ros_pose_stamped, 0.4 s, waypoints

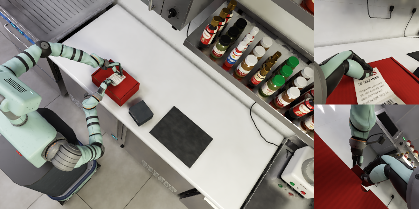R 534 -3 119, 89 2 -45, 44 7 89, 0, tips 13 35 104, 17 44 104, 4 43 105. L 624 -7 116, 1 -71 -70, -100 -1 0, 0, tips 12 -33 104, 18 -40 105, 4 -40 104. Base. Camera -13 -555 1575, 40 15 -91, 64 -75 16
right_pose: {position: {x: 0.5344, y: -0.0026, z: 0.1187}, orientation: {x: 0.577, y: 0.625, z: 0.366, w: 0.378}}
right_gripper: {position: 0.0000}
right_thumb: {thumb_x: 0.0126, thumb_y: 0.0345, thumb_z: 0.1037}
right_index: {index_x: 0.0175, index_y: 0.0439, index_z: 0.1045}
right_middle: {middle_x: 0.0035, middle_y: 0.0434, middle_z: 0.1050}
left_pose: {position: {x: 0.6240, y: -0.0074, z: 0.1159}, orientation: {x: 0.655, y: -0.650, z: 0.275, w: 0.271}}
left_gripper: {position: 0.0000}
left_thumb: {thumb_x: 0.0117, thumb_y: -0.0331, thumb_z: 0.1041}
left_index: {index_x: 0.0185, index_y: -0.0401, index_z: 0.1048}
left_middle: {middle_x: 0.0036, middle_y: -0.0398, middle_z: 0.1040}
base: {forward: 0.0000, left: 0.0000, turn_left: 0.000}

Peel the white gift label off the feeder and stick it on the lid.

right_pose: {position: {x: 0.5354, y: -0.0024, z: 0.1182}, orientation: {x: 0.577, y: 0.625, z: 0.365, w: 0.378}}
right_thumb: {thumb_x: 0.0136, thumb_y: 0.0406, thumb_z: 0.1017}
right_index: {index_x: 0.0175, index_y: 0.0409, index_z: 0.1035}
right_middle: {middle_x: 0.0037, middle_y: 0.0401, middle_z: 0.1034}
left_pose: {position: {x: 0.6232, y: -0.0071, z: 0.1118}, orientation: {x: 0.656, y: -0.650, z: 0.272, w: 0.271}}
left_thumb: {thumb_x: 0.0124, thumb_y: -0.0363, thumb_z: 0.1030}
left_index: {index_x: 0.0187, index_y: -0.0413, index_z: 0.1048}
left_middle: {middle_x: 0.0035, middle_y: -0.0408, middle_z: 0.1047}
base: {forward: 0.0000, left: -0.0001, turn_left: 0.000}
